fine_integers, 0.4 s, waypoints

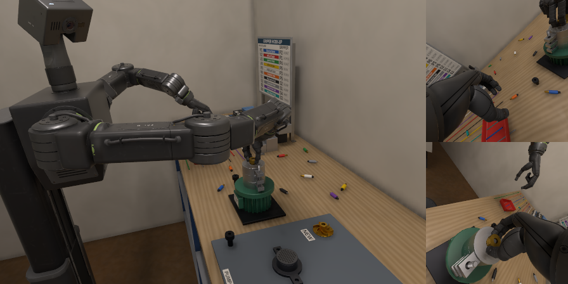R 563 -4 188, 0 0 -100, -32 95 0, 23, tips 14 22 104, 20 57 105, 5 57 105, -9 35 47, -18 35 42. L 451 271 240, 0 0 -100, -100 0 0, 38, tips 12 -14 104, 20 -65 106, 6 -65 106, -9 -34 55, -18 -33 50. Base. Camera 284 -818 604, 17 91 -37, 97 -22 -9
56270,-430,18781,5048,-30994,57,2270,1413,2163,10448,2031,5653,10511,529,5735,10485,-853,3535,4686,-1817,3487,4244,45126,27108,24046,22256,-22150,12,3802,1221,-1398,10431,2015,-6455,10568,559,-6464,10553,-857,-3384,5541,-1769,-3325,4991,0,0,0

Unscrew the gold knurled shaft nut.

56368,-403,18791,-7651,-30427,148,3408,1426,1451,10446,2034,6426,10510,524,6402,10467,-853,3518,4888,-1817,3387,4444,45128,27081,24025,22255,-22150,4,3847,1229,-1391,10432,2012,-6530,10564,555,-6461,10556,-859,-3376,5469,-1827,-3328,4927,-1,-10,-3
